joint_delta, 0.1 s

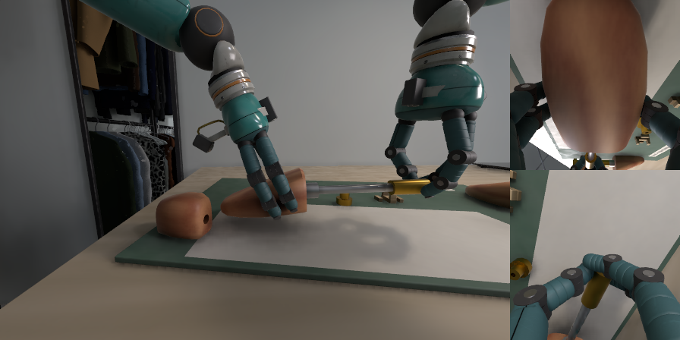R joints 144 84 -113 121 -72 71 42, 449 -233 79, -1 2 -100, -96 -28 0, 0, tips 0 -8 144, 12 -3 142, -12 20 147. L joints 139 52 -108 109 -62 40 65, 462 -38 58, -3 -43 -90, 99 -10 2, 74, tips 0 47 145, 12 -45 146, -12 -43 146. Torso joints 346. Base. Head 0 10. Camera 183 0 143, 98 0 -18, 0 -100 0

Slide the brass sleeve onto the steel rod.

R499491502498502498506500t500521488i500491495m500472487 L500501501500501500500485t500454486i500537491m500538490 B500500500 E500500
